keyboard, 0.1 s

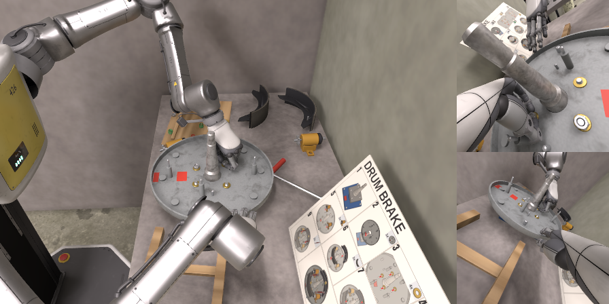R 20 724 467, 0 100 1, 13 -1 99, 39, tips 31 105 101, 29 155 105, 5 166 109, -19 156 105. L -7 724 781, 0 99 14, -71 -10 70, 6, tips 17 -34 122, 20 -63 121, 7 -48 68, -11 -47 60. Base. Camera 804, 0 65 76, 100 0 0

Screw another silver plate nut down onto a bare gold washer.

R> x1 L> r1
